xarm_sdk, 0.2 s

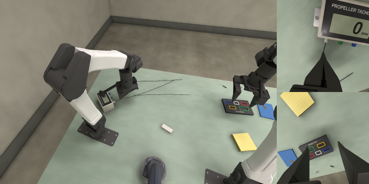R 397 -293 118, -6 2 -100, -4 100 3, 75. L 258 270 44, 0 1 -100, 65 76 0, 0. Camera -91 28 638, 57 23 -79, 37 -93 0
right.set_servo_cartesian([397.4, -293.3, 117.6, 178.5, -3.4, -177.7])
right.set_gripper_position(850)
left.set_servo_cartesian([258.3, 270.3, 43.7, 179.8, -0.2, 139.6])
left.set_gripper_position(0)

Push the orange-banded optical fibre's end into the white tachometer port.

left.set_servo_cartesian([255.2, 272.9, 44.6, 179.6, -1.3, 139.6])
